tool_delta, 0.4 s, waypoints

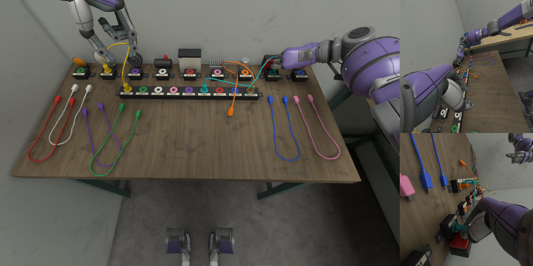R 286 426 515, -21 71 67, -97 -6 -25, 2, tips 16 35 124, 16 58 124, 6 45 63, -10 43 56. L -158 217 296, 10 97 -23, -91 0 -41, 14, tips 15 -26 124, 15 -67 126, 6 -44 75, -10 -40 66. Base. Head 0 62. Camera 483, 0 88 47, 100 0 0

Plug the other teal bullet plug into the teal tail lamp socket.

R505499500498503502498t502517494i503483493m500500500r500499500 L500500500500500500501t500500500i499500500m500500500r500500500 B500500500
